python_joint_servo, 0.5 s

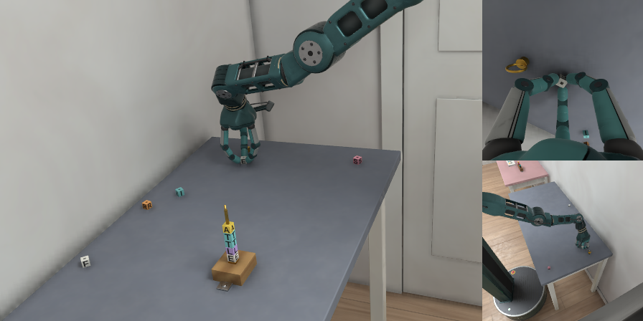R joints -10 47 31 -41 -65 -100, 631 27 21, 0 0 -100, -55 83 0, 16, tips 0 -16 153, 14 8 154, -15 9 153. Torso joints 717. Camera -310 957 644, 64 -63 -43, -73 -67 -12
arm.servo_j([-0.166, 0.814, 0.535, -0.707, -1.135, -1.750])
arm.gripper.move(0.016)
arm.move_thumb(0.000, -0.016, 0.153)
arm.move_index(0.014, 0.008, 0.154)
arm.move_middle(-0.015, 0.009, 0.153)
torso.move(0.717)

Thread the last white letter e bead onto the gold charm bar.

arm.servo_j([-0.168, 0.818, 0.513, -0.712, -1.123, -1.738])
arm.gripper.move(0.001)
arm.move_thumb(0.000, -0.012, 0.150)
arm.move_index(0.007, 0.005, 0.149)
arm.move_middle(-0.009, 0.005, 0.149)
